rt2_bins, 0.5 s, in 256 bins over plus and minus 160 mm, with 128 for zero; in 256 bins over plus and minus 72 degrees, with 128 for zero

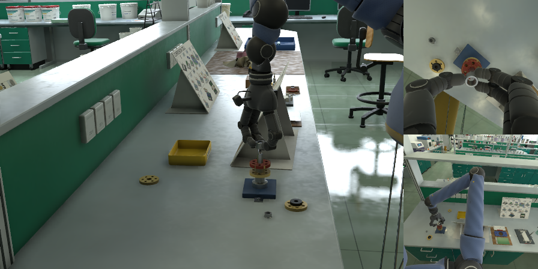R 585 -22 129, 0 1 -100, 35 -94 -1, 16, tips 0 -21 158, 15 16 160, -15 19 160. Camera 898 1280 590, -11 -95 -30, -99 12 -3

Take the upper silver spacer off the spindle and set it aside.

0 156 160 150 128 128 129 253 128 128 128 128 128 128 128 128 128
